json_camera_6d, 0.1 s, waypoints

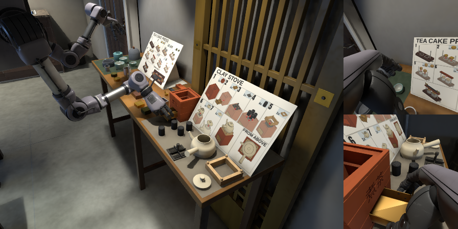R -20 -10 1133, 46 58 67, 45 50 -74, 55, tips 15 11 124, 24 81 125, 5 81 125, -12 43 55, -28 40 51. L -336 -512 1442, 38 76 52, -22 63 -75, 96, tips 15 12 123, 26 -105 124, 5 -106 125, -16 -106 122, -40 -102 103. Base. Camera 646, 0 -84 -54
{"right": {"position": [-0.020, -0.010, 1.133], "rotation": [0.767, -0.640, 0.030, 0.447, 0.500, -0.742], "gripper": 0.055, "thumb": [0.015, 0.011, 0.124], "index": [0.024, 0.081, 0.125], "middle": [0.005, 0.081, 0.125], "ring": [-0.012, 0.043, 0.055], "little": [-0.028, 0.040, 0.051]}, "left": {"position": [-0.336, -0.512, 1.442], "rotation": [0.897, -0.173, -0.408, -0.220, 0.626, -0.749], "gripper": 0.096, "thumb": [0.015, 0.012, 0.123], "index": [0.026, -0.105, 0.124], "middle": [0.005, -0.106, 0.125], "ring": [-0.016, -0.106, 0.122], "little": [-0.040, -0.102, 0.103]}, "base": [0.000, 0.000, 0.000]}

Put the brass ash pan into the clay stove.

{"right": {"position": [-0.005, -0.010, 1.144], "rotation": [0.690, -0.720, -0.080, 0.440, 0.504, -0.743], "gripper": 0.041, "thumb": [0.016, 0.025, 0.123], "index": [0.023, 0.074, 0.125], "middle": [0.005, 0.076, 0.124], "ring": [-0.012, 0.042, 0.056], "little": [-0.028, 0.040, 0.051]}, "left": {"position": [-0.336, -0.512, 1.442], "rotation": [0.896, -0.173, -0.408, -0.220, 0.625, -0.749], "gripper": 0.096, "thumb": [0.015, 0.012, 0.123], "index": [0.026, -0.105, 0.124], "middle": [0.005, -0.106, 0.125], "ring": [-0.016, -0.106, 0.122], "little": [-0.040, -0.102, 0.103]}, "base": [0.000, 0.000, 0.000]}
